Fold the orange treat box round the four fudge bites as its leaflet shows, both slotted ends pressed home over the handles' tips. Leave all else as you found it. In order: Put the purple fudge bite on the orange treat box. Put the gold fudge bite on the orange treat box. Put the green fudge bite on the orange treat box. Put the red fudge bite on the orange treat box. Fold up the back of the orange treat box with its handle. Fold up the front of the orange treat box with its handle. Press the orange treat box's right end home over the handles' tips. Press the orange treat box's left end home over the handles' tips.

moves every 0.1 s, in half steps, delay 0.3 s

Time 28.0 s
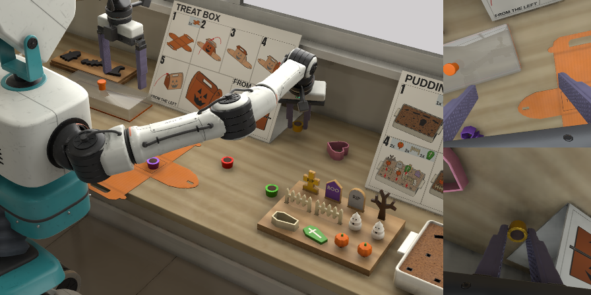C534 R553765677506591540401500514030e507705588 L435742698500600500575500434128e366693722

R500414500
R498414499
R487418498
R471422496500498500500
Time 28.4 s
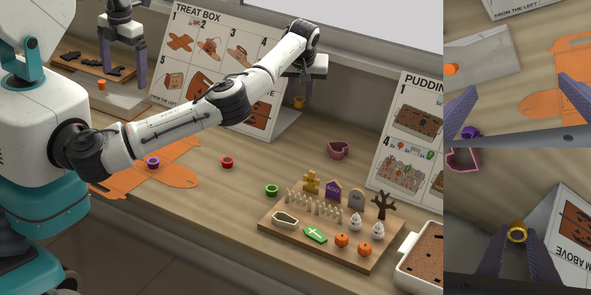C534 R553748678506591540401500514030e505697591 L435742698500600500575500434128e366693722

R444434492500488500500e491462474
R416452487500476500500e498466452
R400474482500472500500
R392492482499472502500
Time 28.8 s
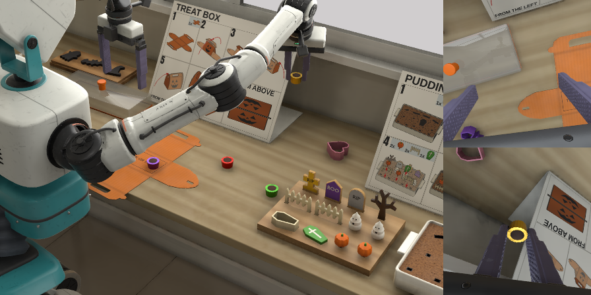C534 R548727677505591541401500512030e501690594 L435742698500600500575500434128e366693721

R390500483499472502500
R390500483499472502500
R388500481500474503500
R388502481500474503500
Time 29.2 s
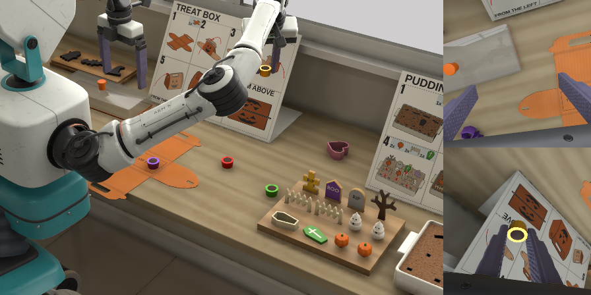C534 R526722673497591540400501492030e501685582 L435742698500600500575500434128e366693721

R388502481499472502500
R388500481499472502500e496492485
R388500481499472502500e495490489
R390502483500472503500e496492495
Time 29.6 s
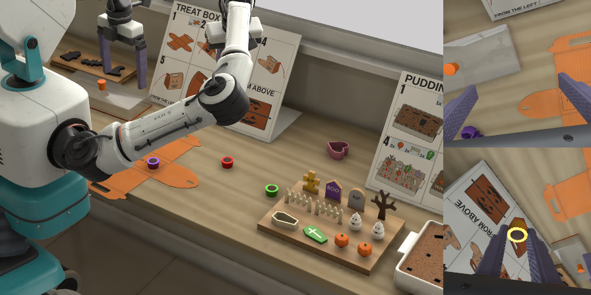C534 R502722669490591539404501472030e502685573 L435742698500600500575500434128e366693721

R390502483500474503500
R389500480499474502500
R388500481499472502500
R390504483499472502500
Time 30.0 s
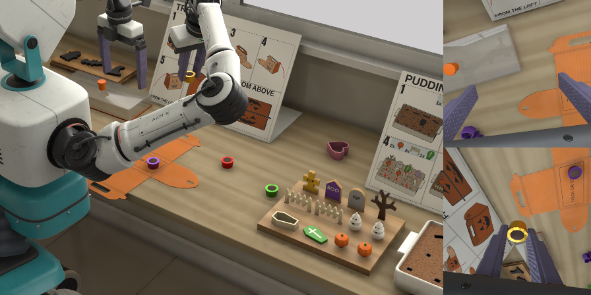C534 R477722666482591536412501453030e501683570 L435742698500600500575500434128e366693722

R398518481499472502500e493488520
R411532483500472503500e496496519
R439540489500482503500e501504516
R465542494e504506508
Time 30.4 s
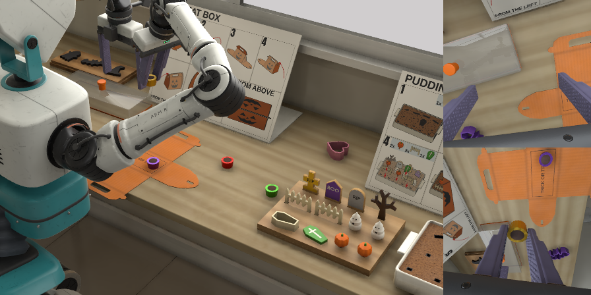C534 R456723662476592532422501438030e499680573 L435742698500600500575500434128e366693722

R482542497
R488544499
R493546500
R498548499
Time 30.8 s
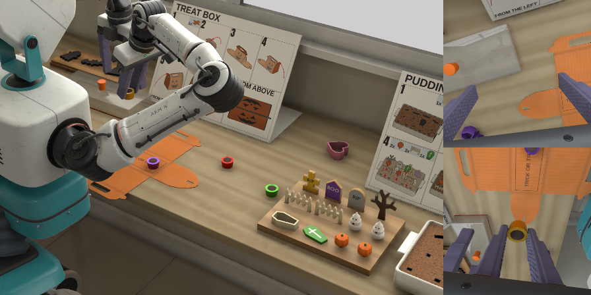C534 R441732659471592528431500428030e499680577 L435742698500600500575500434128e366693721

R500548500
R500548500
R500546500
R501546498e505512503
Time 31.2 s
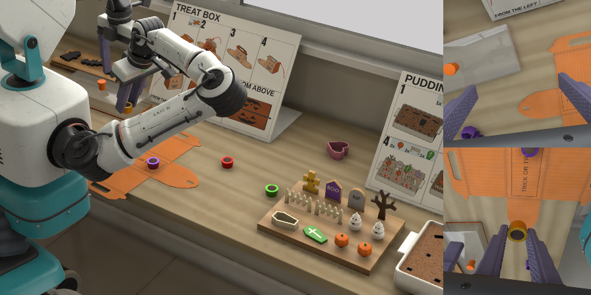C534 R440742659471591528431500428030e501683578 L435742698500600500575500434128e366693722

R500546500e504510505
R500548500e505512506
R500548500e506514509
R500546500e506514509
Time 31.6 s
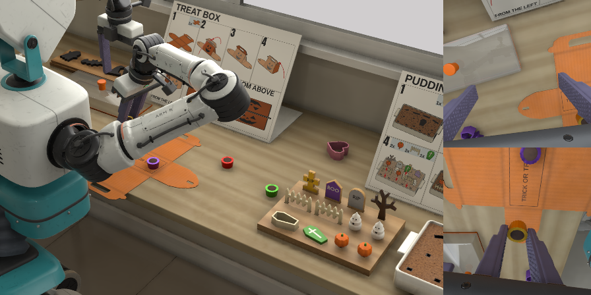C534 R440753659471591528431500428030e502686579 L435742698500600500575500434128e366693722

R500546500e506516509
R500546500e506516509
R500544500e503512510
R501538498
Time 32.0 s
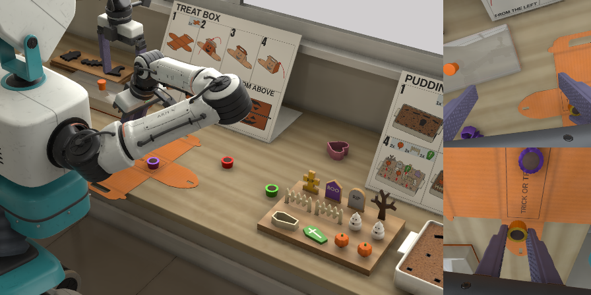C534 R439762659471591528431500428030e504689581 L435742698500600500575500434128e366693722

R500520500
hold
R500500500
hold
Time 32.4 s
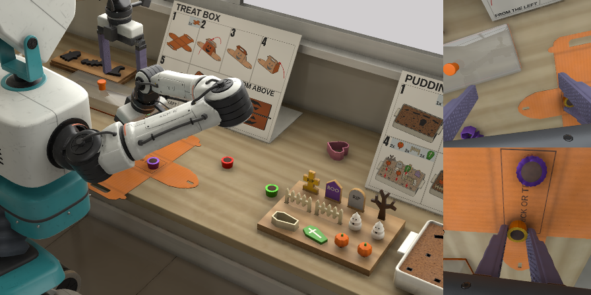C534 R439773659471591528431500428030e504693583 L435742698500600500575500434128e366693722

R500500500500500500518
hold
hold
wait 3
R503496500
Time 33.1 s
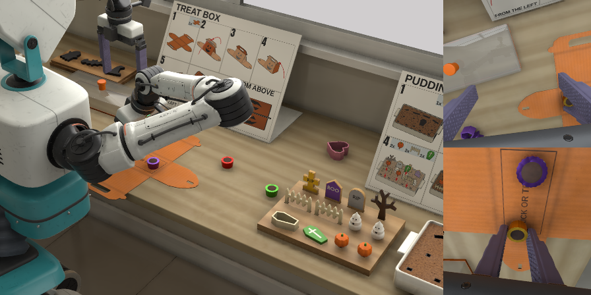C534 R439773659471591528431500428031e505693583 L435742698500600500575500434128e366693722

R504468498
R512440494
R544444480496498495500
R576464463493496493500
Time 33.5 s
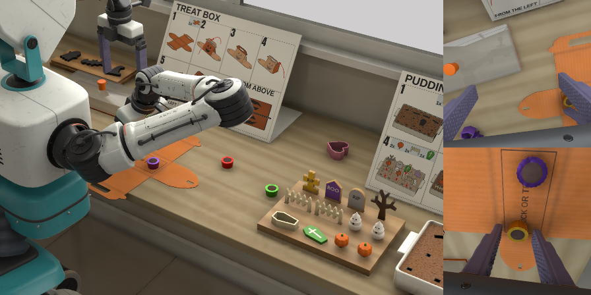C534 R440771659471591528431500428048e505693583 L435742698500600500575500434128e366693722

R593484453491496491500
R600496449490496490500e502518435
R603500448488498489500e500516438
R603502448489498487500e498518444
